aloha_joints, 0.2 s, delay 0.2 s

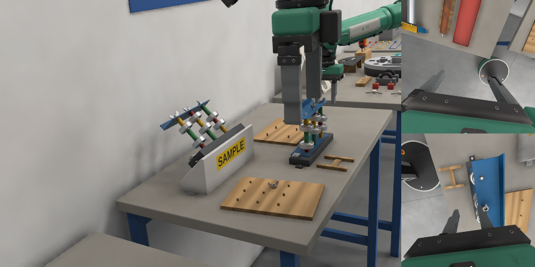R joints 98 63 -104 112 -89 82 -35, 530 -335 198, 0 0 -100, 99 -12 0, 44. L joints 23 111 -5 103 113 -104 10, 391 579 453, 0 0 -100, 0 -100 0, 110. Torso joints 721. Base. Camera 264 1134 611, 43 -84 -32, -90 -43 -10
[0.403, 1.931, -0.087, 1.791, 1.979, -1.810, 0.181, 1.00, 1.714, 1.095, -1.810, 1.949, -1.553, 1.439, -0.605, 0.40, 0.721, 0.000, 0.000, 0.000]

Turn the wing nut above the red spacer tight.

[0.418, 1.923, -0.107, 1.801, 1.970, -1.804, 0.184, 1.00, 1.675, 1.031, -1.818, 1.879, -1.566, 1.402, -0.610, 0.40, 0.727, 0.000, 0.000, 0.000]
